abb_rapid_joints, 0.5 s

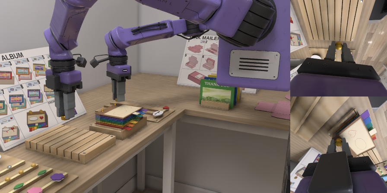R joints 79 32 88 90 -69 -100 -145, 523 -107 70, 0 0 -100, -81 58 0, 23. L joints 116 35 44 94 -48 -71 140, 535 207 102, 0 0 -100, -97 23 0, 23. Torso joints 810. Base. Camera -8 974 400, 35 -90 -26, -93 -37 1
T_ROB_R: MoveAbsJ [79.3,32.0,88.3,90.1,-68.7,-99.5,-144.9], vmax, fine, tool0;
T_ROB_R: g_MoveTo 22.7;
T_ROB_L: MoveAbsJ [115.9,34.8,44.1,93.6,-48.0,-70.9,140.2], vmax, fine, tool0;
T_ROB_L: g_MoveTo 22.7;
Set_torso [810.4];
Set_base [0.0,0.0,0.0];

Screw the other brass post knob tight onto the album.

T_ROB_R: MoveAbsJ [78.9,28.9,87.8,86.5,-69.3,-98.5,-145.9], vmax, fine, tool0;
T_ROB_R: g_MoveTo 0.1;
T_ROB_L: MoveAbsJ [115.9,34.8,44.1,93.6,-47.9,-70.9,140.1], vmax, fine, tool0;
T_ROB_L: g_MoveTo 0.0;
